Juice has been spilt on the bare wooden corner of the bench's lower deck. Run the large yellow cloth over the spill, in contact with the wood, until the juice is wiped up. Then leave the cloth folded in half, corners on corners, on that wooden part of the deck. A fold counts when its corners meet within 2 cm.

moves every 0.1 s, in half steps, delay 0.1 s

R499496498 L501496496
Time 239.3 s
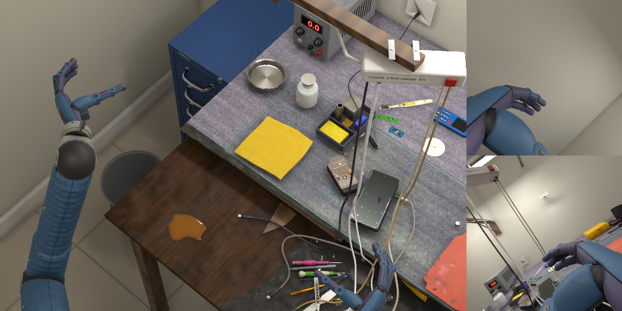C556 R556870427467513594592483535116t515473639i523611642m506611642r489611637e568964294 L416834528549510587587500450116t515527639i523389642m506389642r489389637e370943446

Li499500500m500502500
Li497500500m499521499r500512501
R501498496 L499496498i495500500m498554482r499550491
Li494500500m500566458r500572464
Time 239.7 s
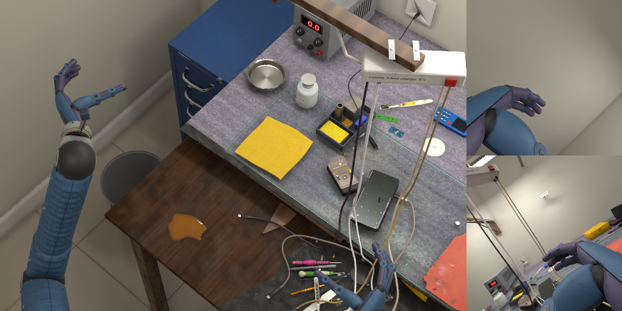C556 R556870427467513594592483535116t515473639i523611642m506611642r489611637e568964294 L416834528549510586587500450108t515527639i520389642m504419638r489411637e370943446

Li495500500m502547444r502558437
Lr502526447
Lr502505479
Lm500501495r501500493
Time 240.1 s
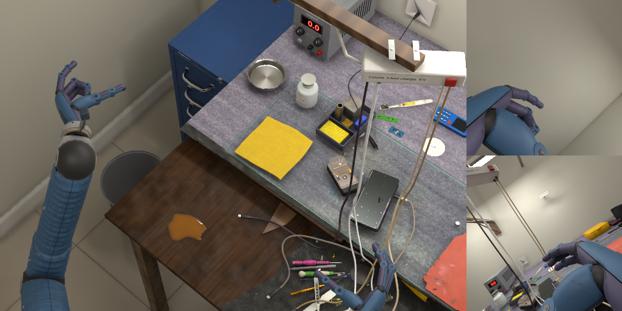C556 R556870426467513594592483535116t515473639i523611642m506611642r489611637e568964294 L416834528549510587587500450085t515527639i515389642m506466582r491469574e370943445

hold
Ri499500500m500498500
Ri497500500m499475498r500488501
Ri495500500m499442479r499450491
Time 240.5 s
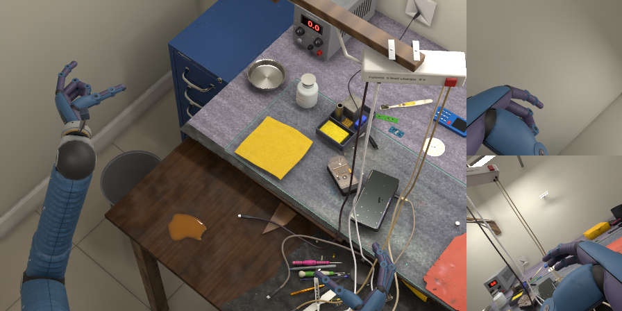C556 R556870426467513594592483535116t515473639i522611642m506602642r489608638e568964294 L416834528549510586587500450084t515527639i515389642m506466580r492469571e370943445

Ri494500500m500434453r500428464
Ri495500500m501457451r502442437
Rm502484465r502474447
Rm501496485
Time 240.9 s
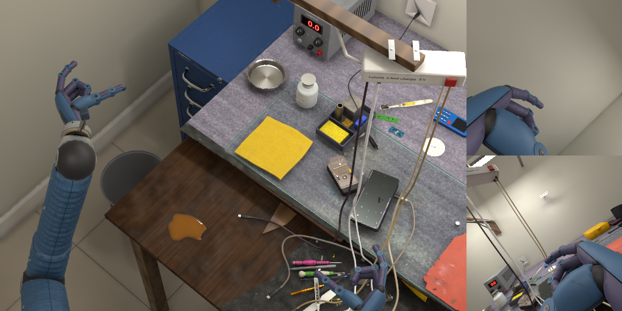C556 R556870426467513594592483535085t515473639i515611642m506535588r491531578e568964294 L416834528549510586587500450084t515527639i515389642m506466580r492469571e370943445

Rm500499493r501500493
hold
R499496498
R498494499
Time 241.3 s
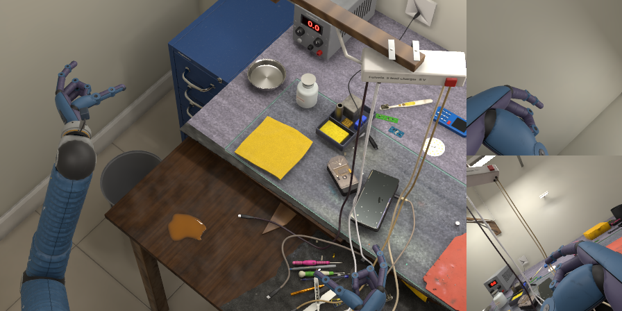C556 R556870426467513594592483535085t515473639i515611642m506534581r491531571e568964294 L416834528549510586587500450084t515527639i515389642m506466580r492469571e370943445

R492492502502498499500e511492503
R487488506501496498500e524486504
R481486507501494498500e531480506
R477484508501494498500e538476508
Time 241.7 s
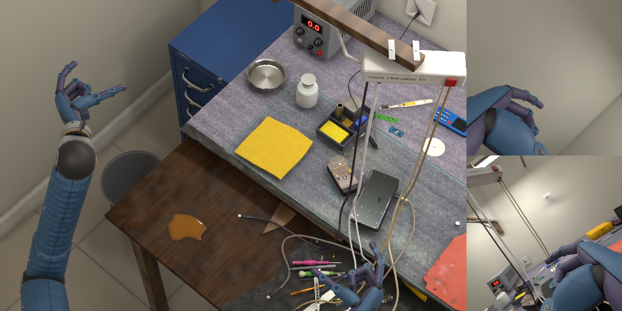C556 R553868428465512593591482537085t515473639i515611642m506534581r492531571e572962295 L416834528549510587587500451084t515527639i515389642m506466580r492469571e370943445

R472482510501494498500e546470508
R468482511501492498500e553462511
R466482511501490496500e558456509
R466486511499490496500e562450508
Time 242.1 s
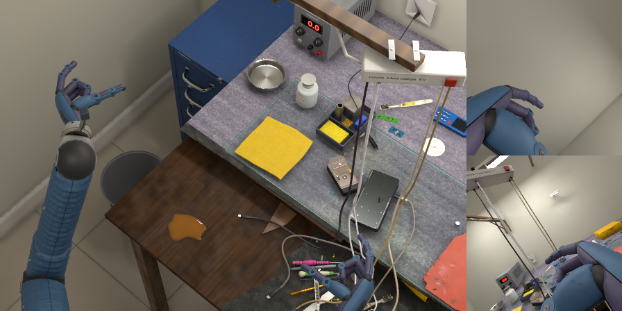C556 R546865431461512591589480541085t515473639i515611642m506534581r492531571e582954297 L416834528549510587587500451084t515527639i515389642m506466580r492469571e370943445

R465486509499490496500e566444507
R465490509499490496500e570438506
R467496509498492494500e573430503
R471498508496492495500e573424501
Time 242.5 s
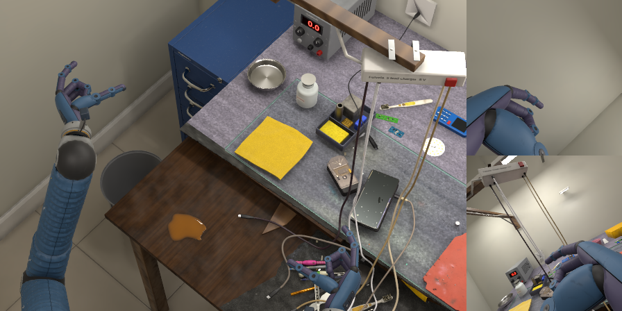C556 R539864433456514588586477547085t515473639i515611642m506534581r492531571e596942299 L416834528549510587587500451084t515527639i515389642m506466580r492469571e370943446

R476500504495492495500e572420497
R482506501495494495500e571416493
R490510501495494495500e567412488
R498512499493496498500e564410485
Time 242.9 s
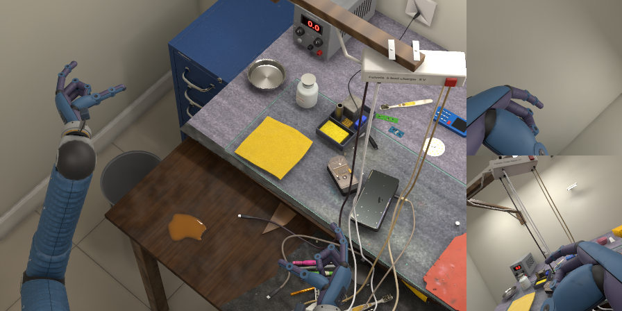C556 R535866434453519586583476551085t515473639i515611642m506534581r492531571e610925298 L416834528549510587587500451084t515527639i515389642m506466580r492469571e370943445

R505514496493498498500e559408482
R511516495493500498500e554410477
R519518493493500498500e548408472
R524516489493502498500e544412469
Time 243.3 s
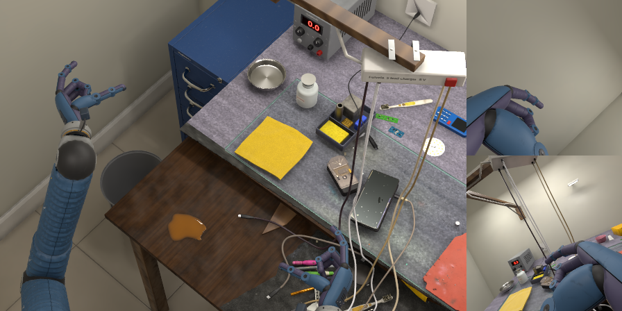C556 R537870434453523585582477552085t515473639i515611642m506534581r492531571e622906294 L416834528549510587587500451084t515527639i515389642m506466580r492469571e370943445

R530518488493504498500e537418469
R534514489494506500500e531422471
R538514488494506502500e528426465
R539512485494506502500e522432465
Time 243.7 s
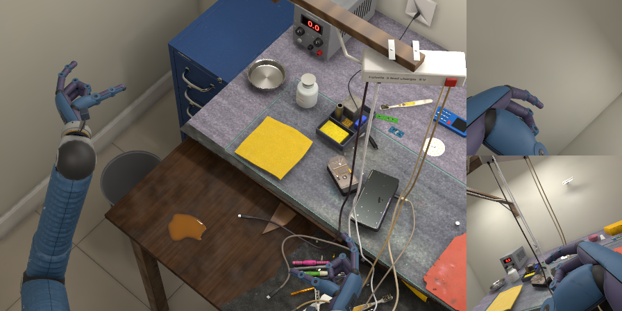C556 R544874432456527586584479550085t515473639i515611642m506534581r492531571e628889287 L416834528549510587587500450084t515527639i515389642m506466580r492469571e370943445

R539510485494506502500e518440466
R538508486496506501500e514448469
R535506484496506501500e511454472
R533504485496506501500e507460473
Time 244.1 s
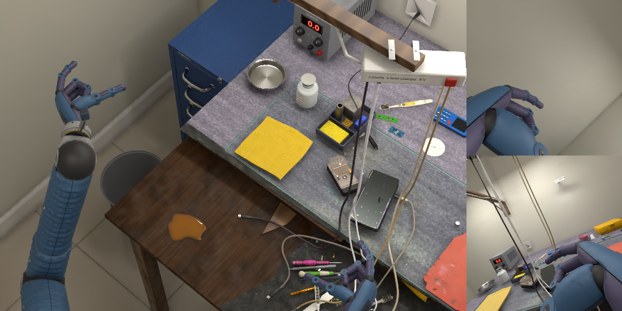C556 R552877430460529587587482546085t515473639i515611642m506534581r492531571e632878280 L416834528549510586587500450084t515527639i515389642m506466580r492469571e370943445

R527502486498506501500e506466478
R524500489498504501500e504474482
R518502491499504502500e503484487
R512500492e502490491
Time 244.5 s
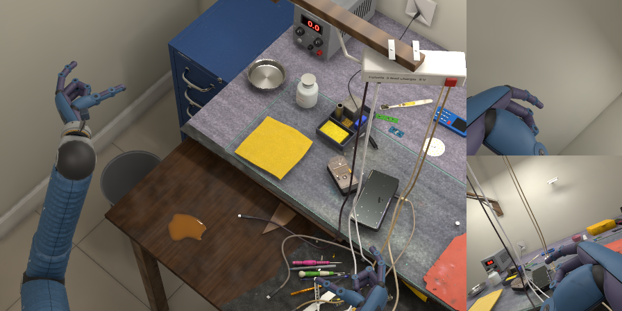C556 R558878428462530588588483544085t515473639i515611642m506534581r492531571e633872276 L416834528549510586587500450084t515527639i515389642m506466580r492469571e370943445

hold
hold
hold
R499496498
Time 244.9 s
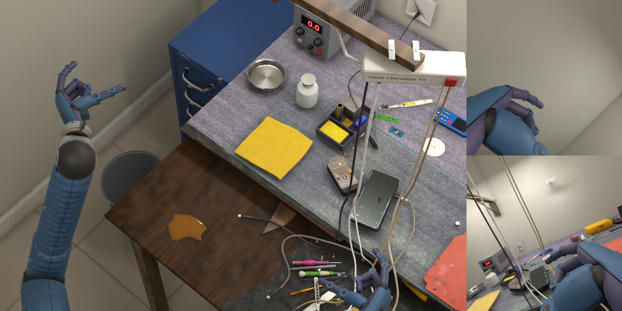C556 R558878427463529588589484543085t515473639i515611642m506534581r492531571e633872275 L416834528549510587587500450084t515527639i515389642m506466580r492469571e370943446

hold
hold
hold
R499494498
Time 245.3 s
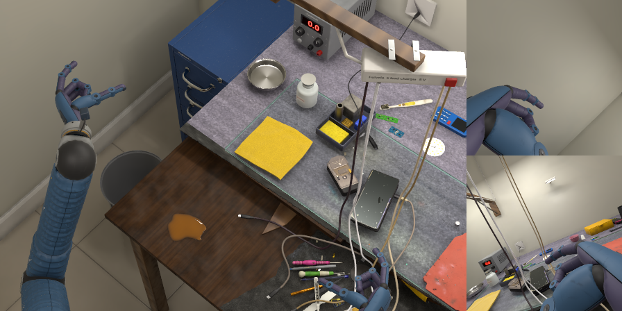C556 R558878427463530588589484543085t515473639i515611642m506534581r492531571e633872275 L416834528549510586587500450084t515527639i515389642m506466580r492469571e370943446

R499494496
hold
R501496496
hold
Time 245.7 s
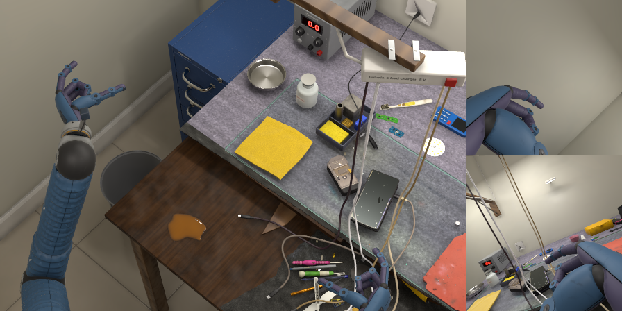C556 R558878427463530588589484543085t515473639i515611642m506534581r492531571e633871275 L416834528549510587587500450084t515527639i515389642m506466580r492469571e370943445

hold
R490498509498498499500t500502501i500499500 L511502493499508504500t500498501i500502500
R479498520493496496500t500505502i500495500 L522510490498518509500t500495502i500505500
R466500534491496496500t500507502i500492500e503490563 L535522484497522513500t500493502i500508500
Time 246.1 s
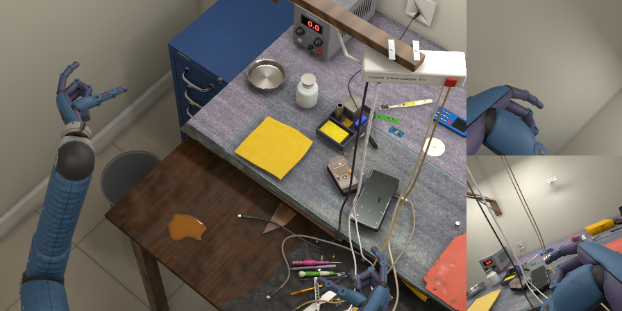C556 R556878429462532587588484545081t515475640i515609642m506534581r492531571e633871279 L418836527554512583584503445081t515525640i515392642m506466580r492469571e369944444

R458502543491496496500t500509502i500490500e499488581 L545528482497524513500t500491502i500509500
R452504551488496495500t500510501i500490500e498490592 L552534479497526513500t500490500i500510500
R448504553488496495500t499507503i500490500e493492597 L556536477497526513500t500493502i500510500
R446502554488496495500t500510500i500490500e489490598 L560536475496528516500t500490500i500510500
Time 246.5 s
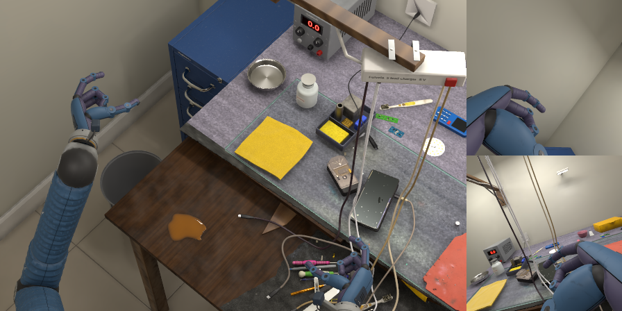C556 R546880440460540583586484549063t515486643i515595642m506534581r492531571e632868297 L430844523566520572572509432063t515513642i515405642m506466580r492469571e365946439

R446504554488496495500t500507499i500490500e486486599 L560536475496530516500t500489501i500510500
R446504554488496495500t500506498i500490500e485484595 L560536477496530516500t500490500i500511500
R448502553488494495500t500505500i500490500e478484593 L560536477496530516500i500511500
R449500555488494495500t500508498i500489500e477480589 L561534479496532518500t500495498i500511500
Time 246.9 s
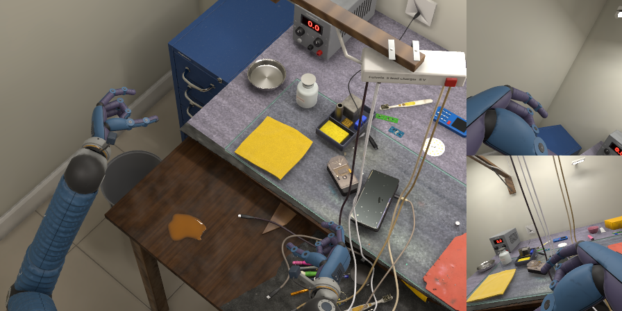C556 R535882451459548577583486553050t515493643i515582642m506534581r492531571e629865317 L443853518577530557555514418046t515504644i515419642m506466580r492469571e360946436

R449502555486494495500t500508500i500489500e471478591 L561534481496532518500t500495499i500510500
R449506555486494494500t500506501i500495500e468478589 L562536483496532518500t500495500i500505500
R451504557486494494500t500508501i500497500e465478586 L563538487495532518500t500492501i500503500
R454506560486496495500t500510501e464478582 L564538493495534518500t500490501
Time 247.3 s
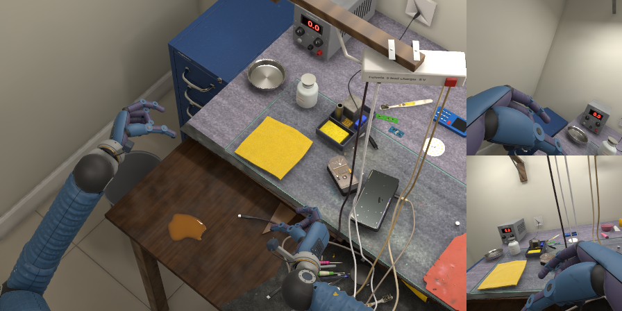C556 R524884464458557570581488558036t515503643i515572642m506535581r492531571e623860335 L456862514583542537533517407035t515497643i515428642m506466580r492469571e355943437

R457504562488496495500t500502500i500494499m500500499r500500499e463478578 L565538497496534518500t499498500i500504499r500500499
R460508565488494495500t499501500m500500496r500501497e460480575 L565540501496532516500t499498500i500505499m500500497r500500497
R464510566486494494500t499502500i500501500m500499500r499500500e461482571 L566540505496532516500t499498500i500499500m500501500r499500500
R473508569488494493500t499505501r500500501e458480567 L563540512496532518500i500499500r500500501
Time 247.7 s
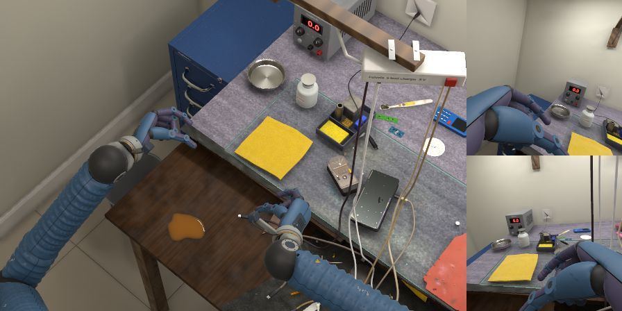C556 R515887477458565563578491562030t515507644i515568642m506535579r491532569e614855351 L470872513583553516508516402029t515492644i515432641m506465579r491469569e352937441

R480514570488496495500t500501500i500503500e461484561 L563542518496532518500t499496501i500501500m501501498r500499499
R493514572488496495500t500503500i501497499m501499499r500500499e459486557 L561540527496532516500t499497500i500499500m500501501r500500501
R503516572488496495500t499500500i500500501m500499501r500499500e464488549 L561540533496530518500t499497500i500501500m500501500r500501500
R517518570488494495500t499500500i500501501m500499501r500500501e469492539 L558542538496530518500t499496500i500502500m500501498r500500498
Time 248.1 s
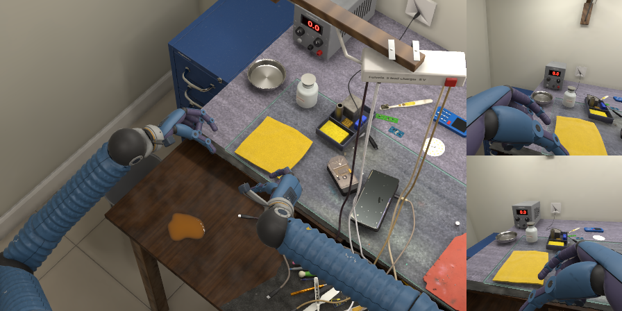C556 R513890491458572556575493565029t516508644i515569641m506535579r491532570e608852360 L482881517578562498487513402027t516490644i515431642m506465579r491469570e352930448

R526518565488494495500t499504501i500498500m500499499r500500499e472494535 L555540543496528516500t499498500i500498501m500501501r500500501
R536516563488496495500t499501500i500501500m500499501r500501500e475494530 L554538545495526514500r500500501
R538518562490496494500t500499500i500501500e472496533 L554538547497526513500
R537516558491496496500t499502500r500500501e473496530 L552536546497526513500
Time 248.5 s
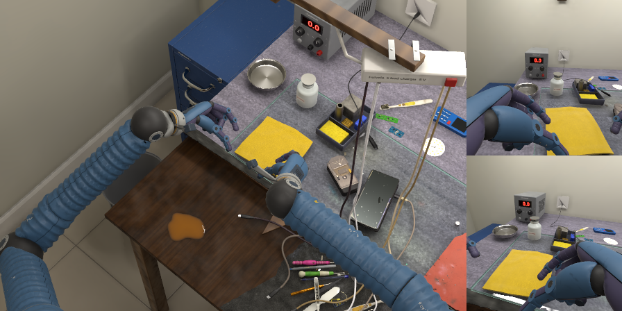C556 R519896507459579546572497569029t516508644i515570642m506535580r491532570e601849369 L494893526567571479463507407027t516489644i515429642m506465580r491469570e361922460

R533516553491496496500i500501500e471498531 L548534541497524513500
R528512542493496496500e474500528 L540526533499522513500
R519504530493498496500e477498523 L530516525499520513500
R510502514e485502514 L516508512
